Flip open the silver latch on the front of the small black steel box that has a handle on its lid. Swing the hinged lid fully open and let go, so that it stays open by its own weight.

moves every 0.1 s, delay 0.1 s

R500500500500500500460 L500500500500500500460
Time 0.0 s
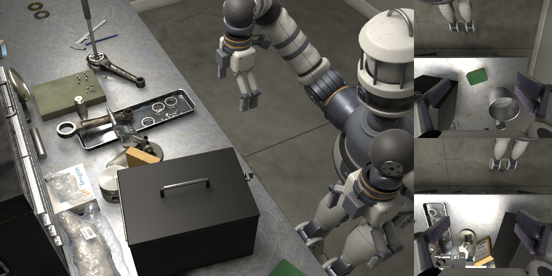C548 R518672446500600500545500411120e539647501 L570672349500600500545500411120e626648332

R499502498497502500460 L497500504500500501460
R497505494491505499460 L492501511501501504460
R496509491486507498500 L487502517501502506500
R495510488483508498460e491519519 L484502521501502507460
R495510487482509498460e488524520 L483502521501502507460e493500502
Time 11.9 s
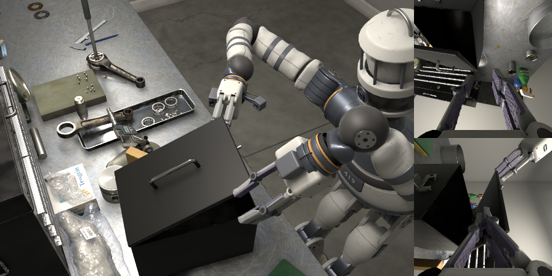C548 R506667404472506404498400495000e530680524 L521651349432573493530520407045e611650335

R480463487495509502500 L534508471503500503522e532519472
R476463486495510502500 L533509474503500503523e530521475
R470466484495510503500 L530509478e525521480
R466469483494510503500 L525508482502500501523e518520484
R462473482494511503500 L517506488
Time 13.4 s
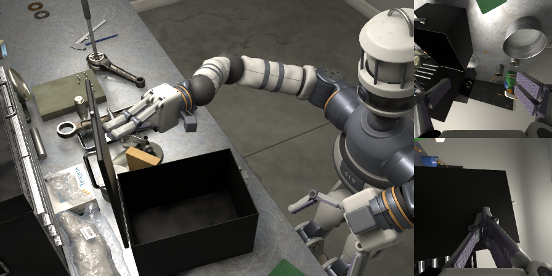C548 R458640382434480428514402515000e516682480 L542656332428569497529526408120e630663319

R485507496
R489507497
R491506498
hold
R495503499
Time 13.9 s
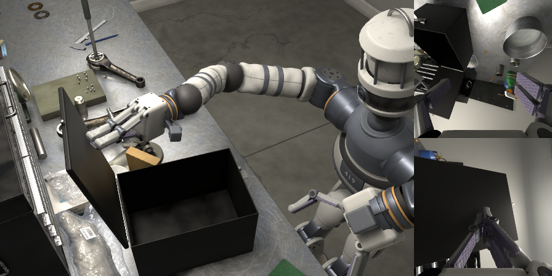C548 R452643380433479429515402515000e515684476 L542656332428569497529526408120e630663319

hold
hold
R498503500
hold
hold
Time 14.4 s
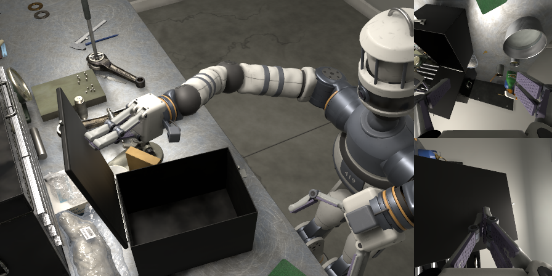C548 R451643379433478429515402516000e515685476 L542656332428569497528526408120e630663319

hold
hold
hold
L498500500
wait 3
R504506507502499498500
R511509515504497496500
R519508523505495495500
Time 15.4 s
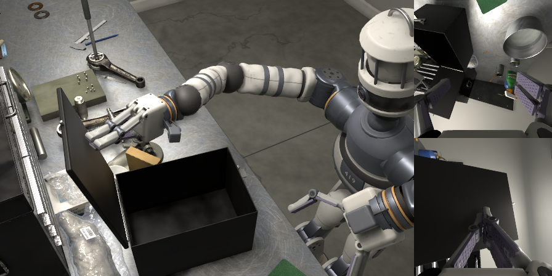C548 R452645381433481428514402514000e515685480 L542656332428569497528526408120e630663319

R525506527506495495523
R529506530508494494500
R531506534510493493540
R535504540511492492540 L500500500
R537503542512492492540
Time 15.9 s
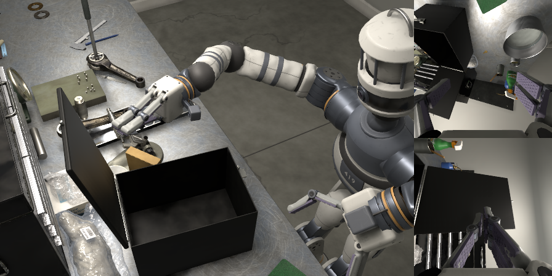C548 R463647394438493422505400505011e518680497 L542656332428569498528526408120e630663319

R538503543512492492524
R538503542512491492527
R539503543513491491500
R540503542513491491528e517501527
R537503539512492492500e514504522
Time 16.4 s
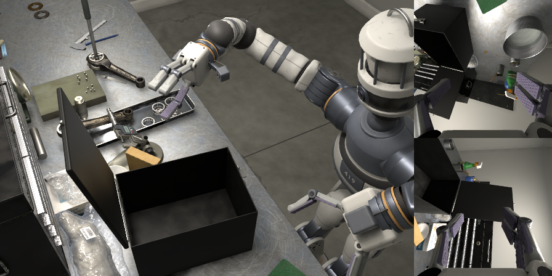C548 R481649415449516415493401486078e527677517 L542656332428569498528526408120e630663319

R533502535511492493531
R525501527508494495500
R517501518506496496500
R509501509
hold
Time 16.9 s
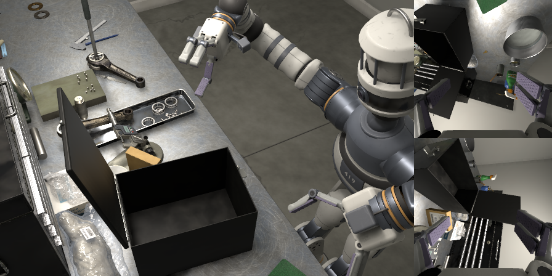C548 R494649431460533414486406470120e533678526 L542656332428569497528526408120e630663319

hold
hold
hold
hold
hold
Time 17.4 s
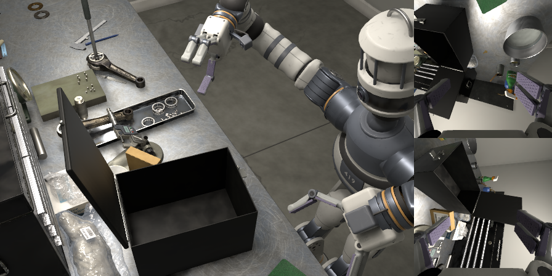C548 R495649431461534415485406469120e533677526 L542656332428569497529526408120e630663319

hold
hold
hold
hold
hold
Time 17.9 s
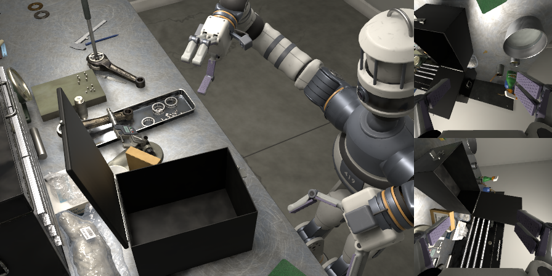C548 R495649431461534415485406469120e533677526 L542656332428569497528526408120e630663319

done
